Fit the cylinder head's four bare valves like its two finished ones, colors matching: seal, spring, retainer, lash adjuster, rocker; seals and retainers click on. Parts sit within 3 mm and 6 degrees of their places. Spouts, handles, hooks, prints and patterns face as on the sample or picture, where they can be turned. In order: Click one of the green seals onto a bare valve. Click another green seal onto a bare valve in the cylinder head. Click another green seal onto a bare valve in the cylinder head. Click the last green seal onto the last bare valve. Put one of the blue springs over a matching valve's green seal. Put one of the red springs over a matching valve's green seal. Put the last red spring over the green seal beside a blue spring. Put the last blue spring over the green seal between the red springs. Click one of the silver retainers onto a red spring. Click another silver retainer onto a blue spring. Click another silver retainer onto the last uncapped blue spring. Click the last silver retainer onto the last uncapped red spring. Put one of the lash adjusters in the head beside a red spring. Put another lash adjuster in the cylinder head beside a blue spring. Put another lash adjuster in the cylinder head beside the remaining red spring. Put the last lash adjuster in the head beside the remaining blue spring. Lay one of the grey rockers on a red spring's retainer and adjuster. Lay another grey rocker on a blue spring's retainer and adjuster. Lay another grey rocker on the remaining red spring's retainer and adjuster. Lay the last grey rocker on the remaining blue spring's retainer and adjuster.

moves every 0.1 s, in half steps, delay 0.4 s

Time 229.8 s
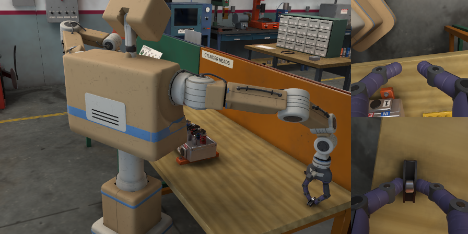C522 R637687507500600500437500578010t500486646i500513646e594587487 L430642637500600500464500593018t500518646i500483646e379556637

R496496500
R494494502
hold
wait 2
R490470497
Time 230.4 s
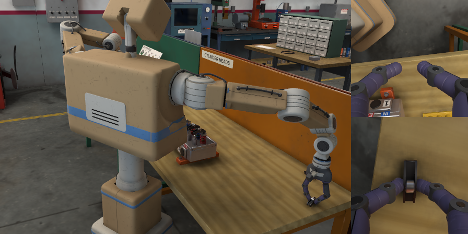C522 R636687507500600500437500578010t500487646i500514646e594587486 L430642637500600500464500593018t500518646i500483646e379556637

R478442497
R462420493
R449410491
R449422491
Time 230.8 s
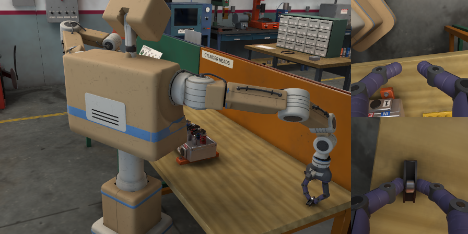C522 R636684507500600500437500578010t500487646i500514646e594585485 L430642638500600500464500593018t500518646i500483646e379556637

R458440493
R474466496
hold
R496496500
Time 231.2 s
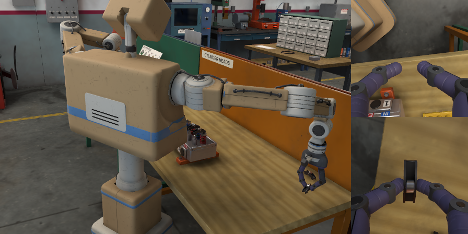C522 R627668505501600500437500578010t500487646i500514646e591579470 L430642637500600500464500593018t500518646i500483646e379556637

hold
B500500501
B498498508
B494494521
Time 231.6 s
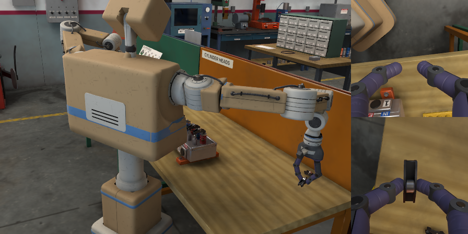C522 R624664505500600500437500578010t500487646i500514646e590579468 L430642638500600500464500593018t500518646i500483646e379556637

B490489535
B487485548
B485482559
B483480566
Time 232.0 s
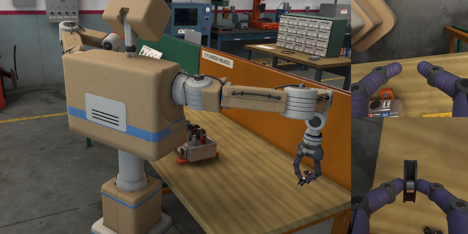C522 R625664508500600500435500576010t500487646i500514646e592579470 L427642635500600500462500592018t500518646i500483646e376556633

B482478572
B482478572
B482478571
B482479568
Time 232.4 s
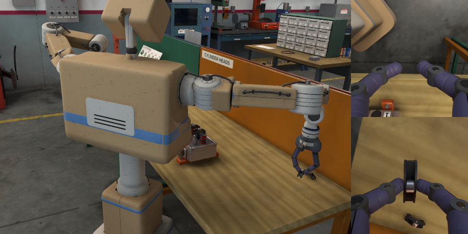C522 R629664527500600500423500564010t500487646i500514646e603579484 L412642618500600500447500584018t500518646i500483646e363556607

B484482560
B487486548
B491490535
B495494521
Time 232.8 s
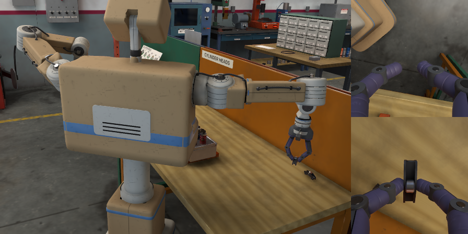C522 R629664551500600499411500546010t500487646i500514646e613578503 L398642594500600500430500571018t500518646i500483646e352556573

hold
hold
hold
hold
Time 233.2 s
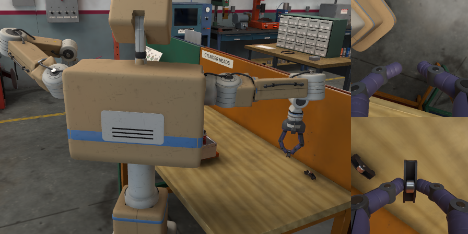C522 R628664563500600499407500536010t500487646i500514646e617578515 L393642581500600500422500563018t500518646i500483646e350556555

R485476507500490500500
R467458520500478500500
R441454540500460500500
R420458553500446500500e484468553
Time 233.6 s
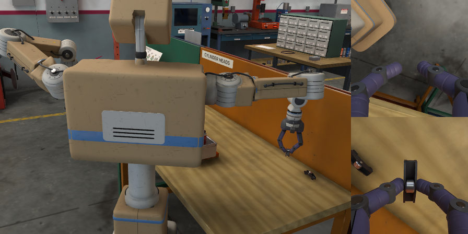C522 R627664563500600499407500536010t500487646i500514646e617579514 L393642581500600500422500563018t500518646i500483646e350556555

R408462558500440500500e478454563
R406466558500438500500e472452566
R404470556500436502500e465456570
R404472552500436502500
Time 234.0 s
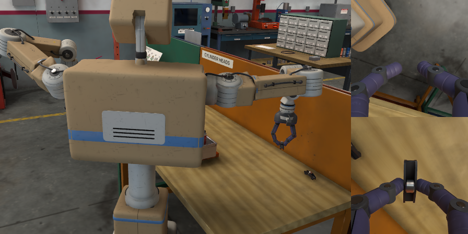C522 R616656571500600500400500509010t500487646i500514646e615574521 L393642581500600500422500563018t500518646i500483646e350556555

R402472550500436502500
R401474548502436502500
R397476545502434502500
R397478543500434500500
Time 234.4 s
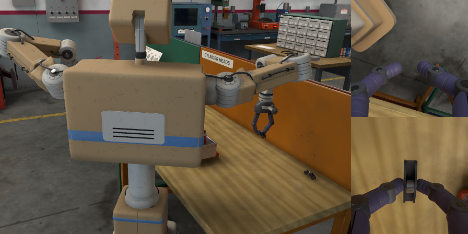C522 R596650584501600499407500462010t500487646i500514646e608565535 L393642581500600500422500563018t500518646i500483646e350556555

R397480539500434500500e432474564
R395482537500434502500e426474559
R395484535500436502500
R394486533502434502500
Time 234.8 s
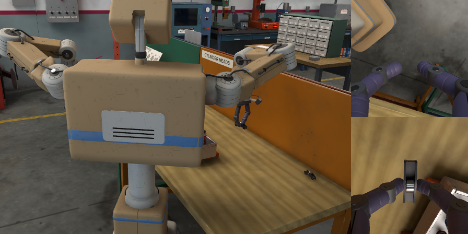C522 R574645594501600500436500423010t500487646i500514646e597560549 L393642581500600500422500563018t500518646i500483646e350556555

R394490529502434502500
R392496525500432500500
R392504523500434500500
R398514519502438502500
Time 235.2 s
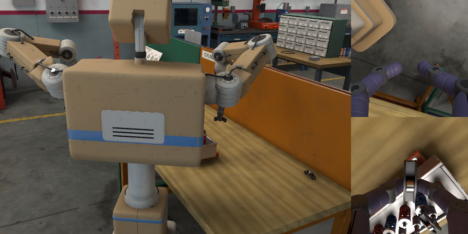C522 R551642603501600500480500402010t500487646i500514646e581555561 L393642581500600500422500563018t500518646i500483646e350556555

R421528513502452502500
R447538507502468502500
R476526502502484502500
hold
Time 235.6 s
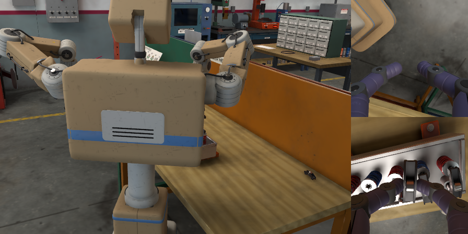C522 R528643608501600500529499404010t500487646i500514646e561555569 L393642581500600500422500563018t500518646i500483646e350556555

hold
hold
hold
hold
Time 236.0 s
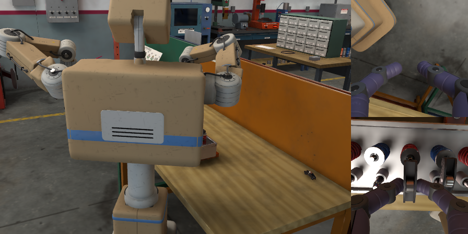C522 R520649610500600500544500410010t500487646i500514646e555559571 L393642581500600500422500563018t500518646i500483646e350556555

R504498496
R506500494t500512495i500480491
hold
hold
hold
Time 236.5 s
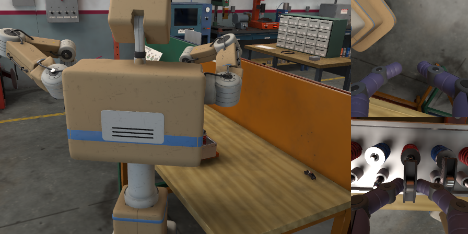C522 R520649610500600500544500410010t500487646i500514646e555558571 L393642581500600500422500563018t500518646i500483646e349556555

R502502500498500498500
R502506500496500496500
R500510500
R500512498
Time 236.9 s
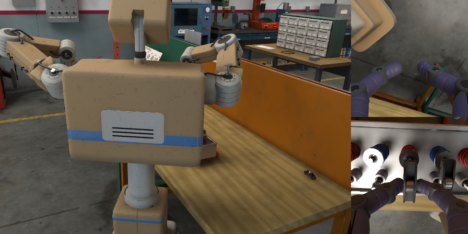C522 R521649610500600500544500410010t500487646i500514646e555559571 L393642581500600500422500563018t500518646i500483646e349556555

R504508496
R504500496
hold
hold
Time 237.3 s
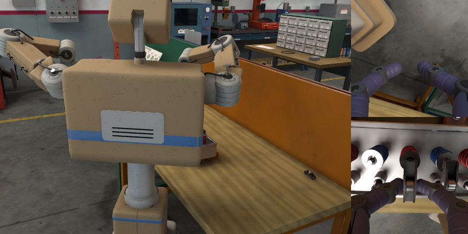C522 R521652610502600498544498410010t500487646i500514646e553560572 L392642581500600500422500563018t500518646i500483646e349556555

Rt500509496i500485493
Rt500503499i500495498
Rt500499500i500501500
Rt500497500i500503500
Rt500496500i500504500
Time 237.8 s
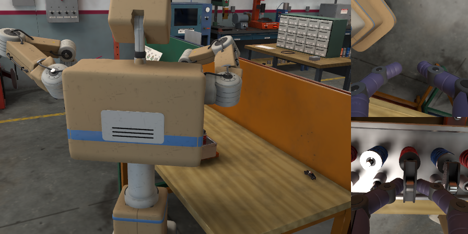C522 R521652610502600499544498410011t500487646i500514646e553561572 L393642581500600500422500563018t500518646i500483646e349556555

hold
hold
Rt500499500
R502494496t500499500i500501500
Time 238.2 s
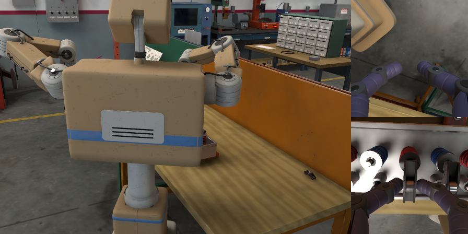C522 R521652610502600499544498410016t500483646i500516647e553561572 L393642581500600500422500563018t500518646i500483646e349556555

R504470496500502500500
R511448493500506500500t500498500i500502500
R542454479500518500500i500501500
R576470465502532500500
R599490456502540502500
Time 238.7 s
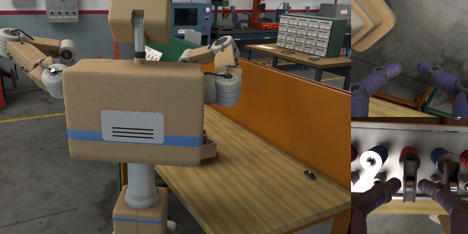C522 R521651610502600499543498410021t500481646i500519647e553559572 L393642581500600500422500563018t500518646i500483646e349556555

R601506455502542502500
R601516455500544500500
R595518456500542500500
R595520456502542500500
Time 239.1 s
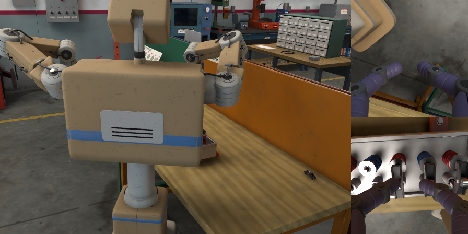C522 R532643606501600500528500404024t500479646i500520647e569555567 L393642581500600500422500563018t500518646i500483646e350556555

R595522456502542498500
R599524454500542498500e564518446
R595524456500540500500
R597526456502542498500
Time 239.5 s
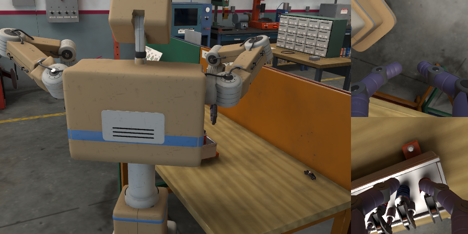C522 R553647596500600501496501400024t500479646i500520647e589559557 L393642581500600500422500563018t500518646i500483646e349556555

R595526458502542498500
R593526458502540498500
R593528458502542498500
R593530458502542498500
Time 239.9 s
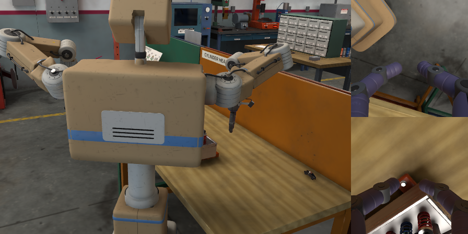C522 R574653587501600502465502407024t500479646i500520647e603564543 L393642581500600500422500563018t500518646i500483646e349556555

R595530458502540496500
R593528458502540496500e519518449
R591528460502542498500
R591528460502542498500
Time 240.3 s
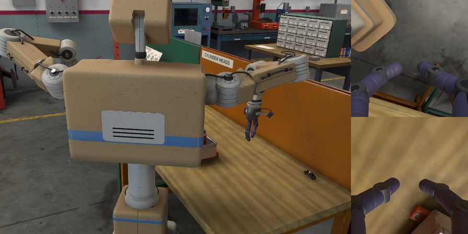C522 R595659579502600503437504422024t500479646i500520647e612571529 L393642581500600500422500563018t500518646i500483646e349556555

R593530458500540496500
R593530458500536496500
R593532458500532496500e503524482 Le500500502
R593532458502520496500
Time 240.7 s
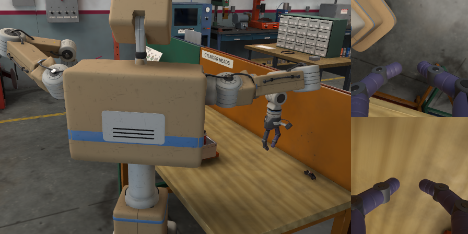C522 R615666570504600503417505445024t500479646i500520647e616576518 L393642581500600500422500563018t500518646i500483646e349556555

R591530458
R580524465
R566520472
R537510482
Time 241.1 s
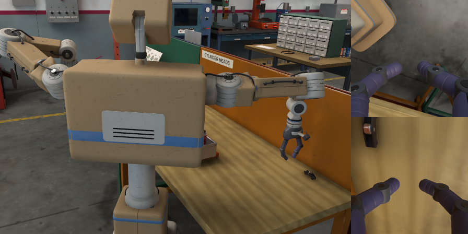C522 R636674561506600502406506468024t500479646i500520647e617581513 L393642581500600500422500563018t500518646i500483646e349556555

R511500493
hold
hold
hold
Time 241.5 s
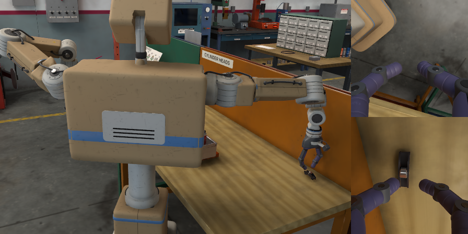C522 R652680554506600502405507469024t500479646i500520647e617583516 L393642581500600500422500563018t500518646i500483646e350556555

hold
R496498500
R492498501
R492496501
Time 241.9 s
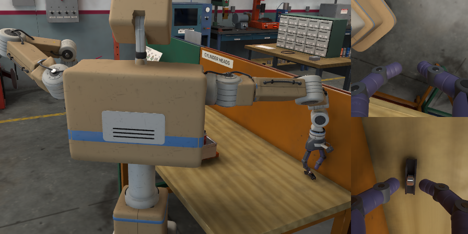C522 R653680554507600503405507469024t500479646i500520647e617583516 L393642581500600500422500563018t500518646i500483646e350556555

hold
hold
hold
R500512500
R500528504498500500500t500501500i500499500e492522528
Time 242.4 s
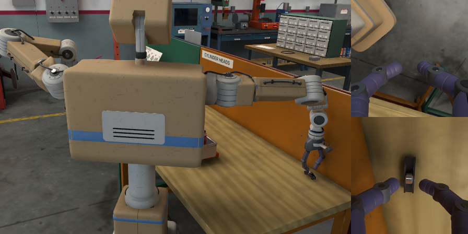C522 R652680555507600502405507469024t500479646i500520647e617583516 L393642581500600500422500563018t500518646i500483646e350556555

R500530504t500504499i500493498
R498524498t500501500i500499500
R498510498t500505499i500493498
R496500498t500499501i500502501
hold
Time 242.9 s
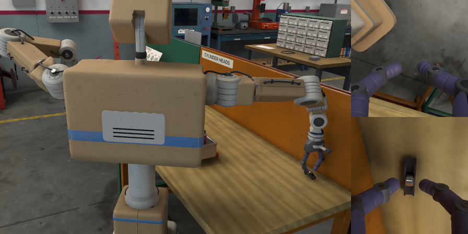C522 R652684555507600501405507468023t500480646i500519647e615586520 L393642581500600500422500563018t500518646i500483646e350556555

Rt500504500i500497501
hold
Rt500506500
Rt500502499i500497498
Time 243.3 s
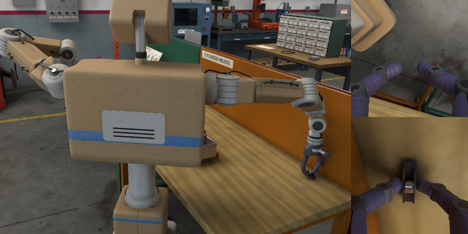C522 R652687555507600501405507469016t500483646i500516646e615587520 L393642581500600500422500563018t500518646i500483646e349556555

Rt500506497i500489495
Rt500511495i500482492
Rt500513494i500481491
R498496498i500481492
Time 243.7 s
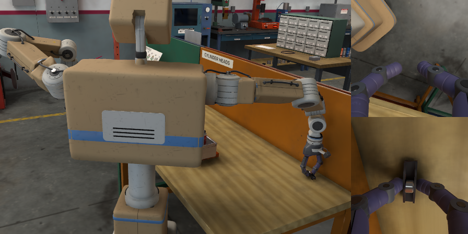C522 R652687555507600502405507469013t500485647i500515647e615587520 L393642581500600500422500563018t500518646i500483646e350556555

hold
Rt500512495
hold
hold
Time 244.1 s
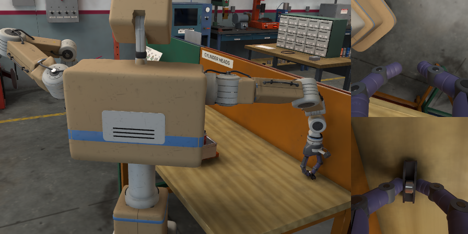C522 R652687555507600502405507469011t500486645i500513646e615587520 L393642581500600500422500563018t500518646i500483646e350556555

hold
hold
R498494498
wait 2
R498496498
hold
R490486501
